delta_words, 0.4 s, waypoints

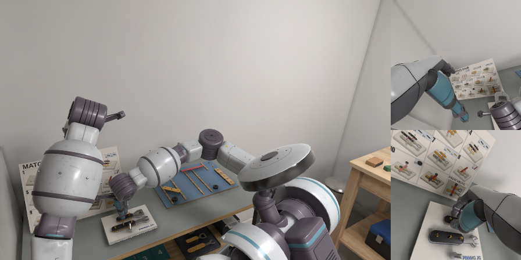R -300 823 930, 1 100 1, -23 0 97, 12, tips 21 42 153, 34 74 155, 9 75 154. L -367 435 793, -11 97 23, 71 24 -67, 119, tips 22 14 152, 30 -130 154, 6 -130 154. Base. Camera 884, 1 40 92, 100 -3 0

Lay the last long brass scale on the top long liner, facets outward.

R up 41 open 1t500500500i500501500m500500500 L right 0 B500500500
